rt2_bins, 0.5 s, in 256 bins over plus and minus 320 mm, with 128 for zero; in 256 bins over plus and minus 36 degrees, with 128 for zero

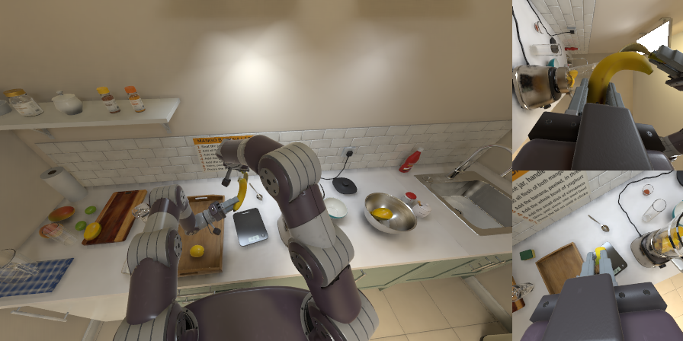R 579 -3 1365, 53 -17 -83, -31 -95 0, 12. L 519 35 1212, 38 -91 17, -23 8 97, 36. Base. Head -6 43. Camera 27 -7 1870, 73 -7 -68, -10 -99 0

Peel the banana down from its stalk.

0 142 120 124 125 134 111 236 128 128 128 128 128 128 183 128 128 128 128 128
